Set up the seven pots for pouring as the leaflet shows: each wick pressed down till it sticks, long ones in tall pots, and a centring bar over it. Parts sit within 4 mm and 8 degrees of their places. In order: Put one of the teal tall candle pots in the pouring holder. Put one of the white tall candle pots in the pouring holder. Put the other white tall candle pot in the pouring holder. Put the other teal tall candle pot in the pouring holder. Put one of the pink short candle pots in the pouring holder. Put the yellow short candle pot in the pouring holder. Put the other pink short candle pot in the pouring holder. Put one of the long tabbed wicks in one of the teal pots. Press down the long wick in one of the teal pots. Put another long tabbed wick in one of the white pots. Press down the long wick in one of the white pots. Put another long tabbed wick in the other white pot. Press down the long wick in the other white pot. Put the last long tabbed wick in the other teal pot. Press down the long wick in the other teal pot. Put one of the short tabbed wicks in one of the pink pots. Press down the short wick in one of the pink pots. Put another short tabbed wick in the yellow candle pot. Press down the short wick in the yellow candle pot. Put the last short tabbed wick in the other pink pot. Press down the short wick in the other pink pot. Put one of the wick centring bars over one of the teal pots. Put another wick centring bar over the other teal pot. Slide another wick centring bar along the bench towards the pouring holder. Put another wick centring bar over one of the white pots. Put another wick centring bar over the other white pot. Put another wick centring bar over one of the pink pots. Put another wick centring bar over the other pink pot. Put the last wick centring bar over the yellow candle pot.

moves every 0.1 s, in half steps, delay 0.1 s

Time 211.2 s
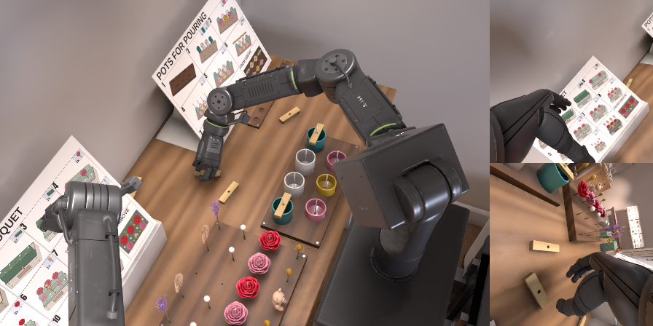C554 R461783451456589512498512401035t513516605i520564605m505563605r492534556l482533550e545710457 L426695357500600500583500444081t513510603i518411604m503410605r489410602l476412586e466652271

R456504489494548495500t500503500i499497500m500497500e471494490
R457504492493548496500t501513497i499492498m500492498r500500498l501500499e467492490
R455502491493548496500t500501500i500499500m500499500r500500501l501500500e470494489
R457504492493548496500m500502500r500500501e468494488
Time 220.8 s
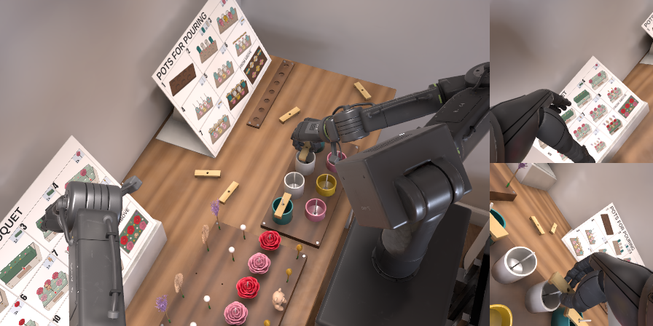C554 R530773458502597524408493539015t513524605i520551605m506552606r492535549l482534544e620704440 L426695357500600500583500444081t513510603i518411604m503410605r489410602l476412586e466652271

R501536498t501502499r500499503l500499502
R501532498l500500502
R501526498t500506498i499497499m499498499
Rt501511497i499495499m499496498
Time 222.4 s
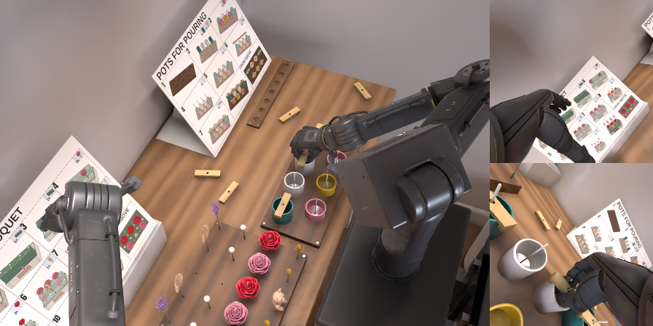C554 R529780458502597524408493539014t513524604i520551605m505551605r492536547l482535543e617705443 L426695357500600500583500444081t513510603i518411604m503410605r489410602l476412586e466652271

Rt501506499m500498499
Rt501505499i499498499r500499501l500499501
Rt500503500i500499500m500499500
R501500498t500501500i501500500m499500500r500501500l500501500
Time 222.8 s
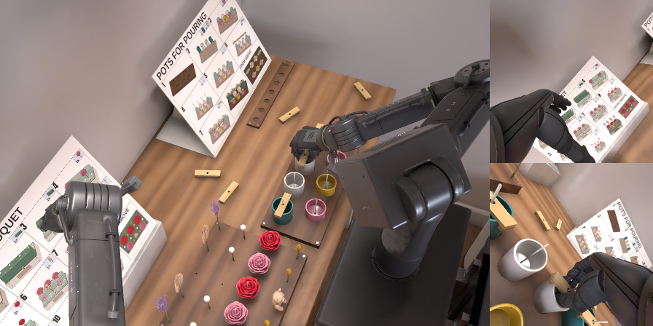C554 R529780458502597523408493539015t512524605i520551605m505551605r492535548l482535544e617705443 L426696357500600500583500444081t513510603i518411604m503410605r489410602l476412586e466652271

Rt500499500i501501500m500501500r500501499l500501499
Ri500502500m500502500
Rt500498499i500503500m500503500
Rt500498499i500504500m500503500
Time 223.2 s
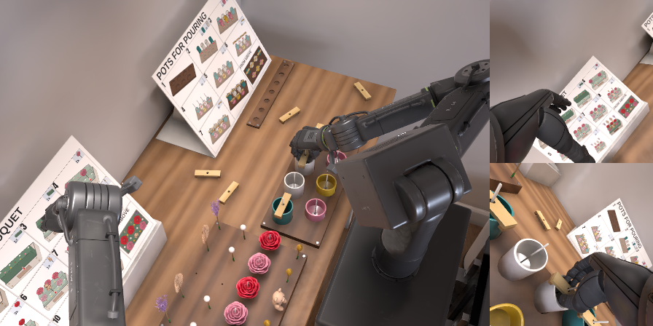C554 R529780458502597523408493539018t512522605i520552605m505553605r492536547l482536543e617705443 L426696357500600500583500444081t513510603i518411604m503410605r489410602l476412586e466652271

R501492498t500497500i500505500m500503500
R502478496t500497500i500505500
R494462490497502501500t500496501i500506501
R478450476493504501500t500499500
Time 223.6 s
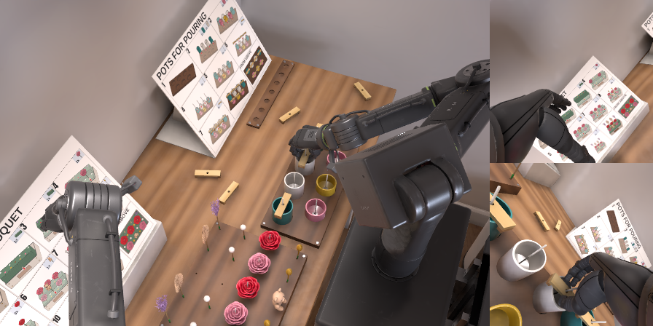C554 R529778458502597523408493539025t512519604i520557605m505556605r492536547l482536543e618704442 L426696357500600500583500444081t513510603i518411604m503410605r489410602l476412586e466652271

R453458459487506504500t500501500m500501500r500498502l500499503
R427478441479508505500i500499500r500499502l501498504
R404498432473510509500i500499500r500498505l500499503
R389510436471512510500r500500504l500499504
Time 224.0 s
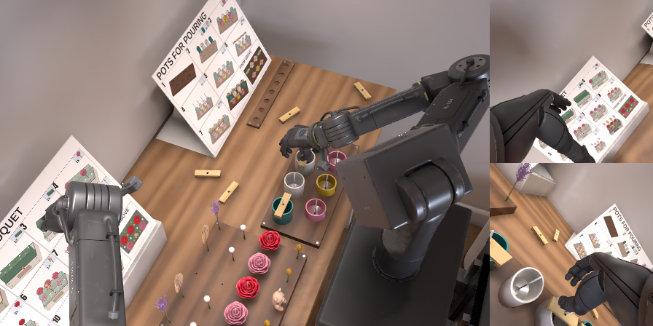C554 R518773450500599513410495544025t512520604i520558606m505557605r492535550l482534546e609704449 L426695357500600500583500444081t513510603i518411604m503410605r489410602l476412586e466652271

R382514446471512510500r500499503l500499503
R375512460470512512500
R372516474471512513500r499500502l501499502
R371522485471512513500
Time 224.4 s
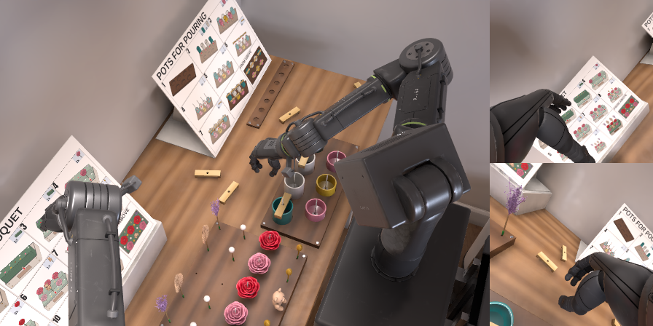C554 R498776442495600496414498551024t512520604i520558606m505557605r492534553l482533549e585703459 L426696357500600500583500444081t513510603i518411604m503410605r489410602l476412586e466652271

R385542494477510511500r500500502
R407566498481508511500
R438576498487506507500
R467568499r500500501
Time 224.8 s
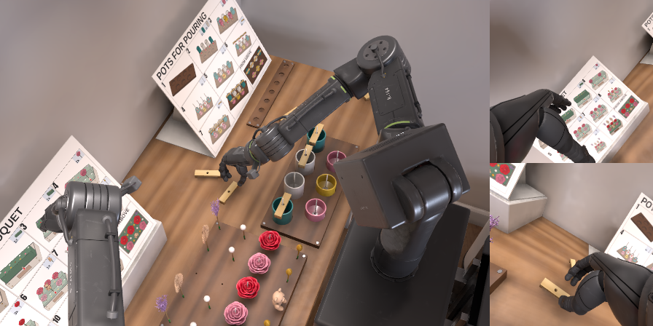C554 R480785441490598484417500555024t512520604i520558606m505557605r492534555l482533550e566706461 L426696357500600500583500444081t513510603i518411604m503410605r489410602l476412586e466652271

R487546498
R498526499499500502500
hold
R503502499
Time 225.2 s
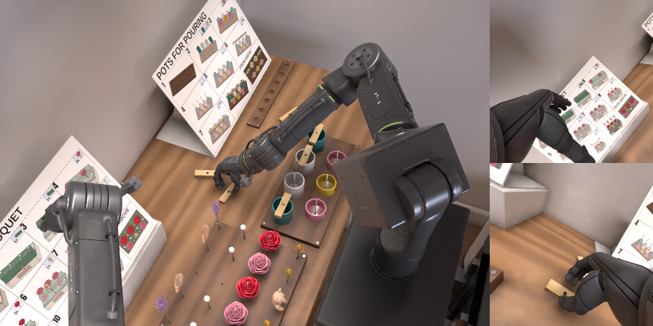C554 R478791441489598482417500556024t512520604i520558606m505557605r492534555l482533550e562709461 L426695357500600500583500444081t513510603i518411604m503410605r489410602l476412586e466652271

hold
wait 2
R503504499t500498500i500503500m500504500
R504510500502500501500t500497500i500504500
R504516500
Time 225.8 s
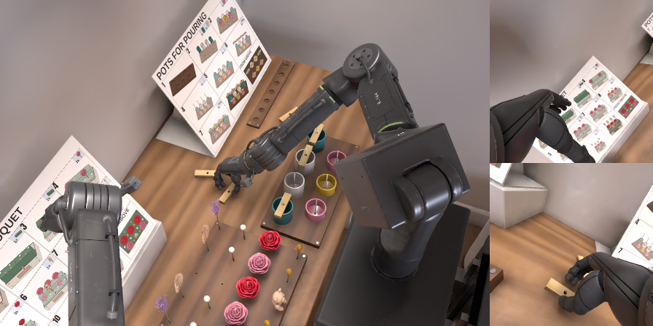C554 R479792441488598483417500556028t512519604i520560606m505560605r492534556l482533550e562709461 L426696357500600500583500444081t513510603i518411604m503410605r489410602l476412586e466652271

R504516500
R503512499
hold
hold
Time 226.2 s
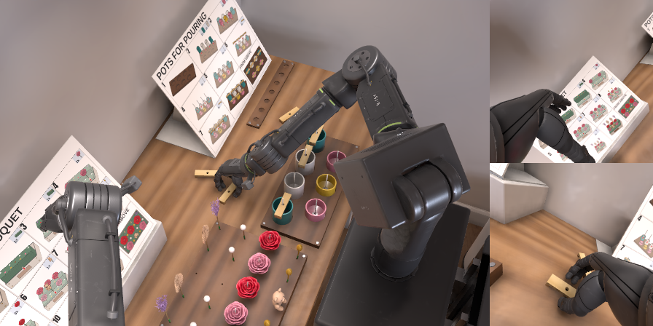C554 R479795441488598483417500556031t512518604i520562606m505561605r492534556l482533550e562710460 L426696357500600500583500444081t513510603i518411604m503410605r489410602l476412586e466652271

R501498498
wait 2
R501500498t501505500i500494500m500495500
hold
Ri500494500m500495500
Rt500504501i500495500m500495500
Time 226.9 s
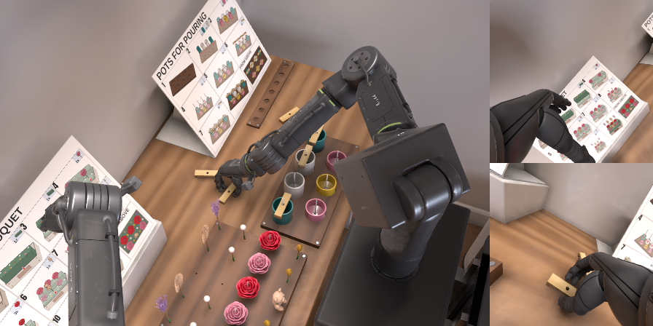C554 R479795441488598483417500556022t513522604i520556606m505557605r492534556l482533550e562710460 L426696357500600500583500444081t513510603i518411604m503410605r489410602l476412586e466652271

hold
Rt500504500
Rt500504499i500497499m500497499
Rt500503499i500499499m500499499
